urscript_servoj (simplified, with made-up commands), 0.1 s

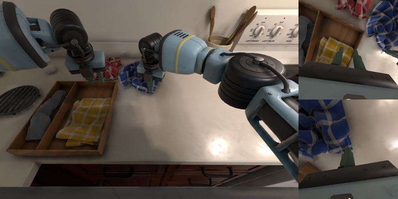R joints 109 -1 -97 46 -86 84 -111, 604 -8 948, -1 0 -100, -36 -93 0, 0. L joints 121 41 -96 101 -96 85 -109, 545 204 1047, 26 5 -97, 17 -98 0, 30. Torso joints 459. Base. Head 0 49. Camera 159 0 1373, 66 0 -75, 0 -100 0
right: servoj([1.8948, -0.0243, -1.6899, 0.8102, -1.4999, 1.4712, -1.9368])
right: rq_move(255)
left: servoj([2.1141, 0.7075, -1.6802, 1.7639, -1.6715, 1.4753, -1.9058])
left: rq_move(185)
set_torso([0.459])
set_base([0.000, 0.000, 0.0000])
set_head([0.0004, 0.8495])

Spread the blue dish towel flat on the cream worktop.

right: servoj([1.8936, -0.0352, -1.6893, 0.7923, -1.4996, 1.4722, -1.9438])
right: rq_move(227)
set_base([0.000, 0.000, 0.0001])
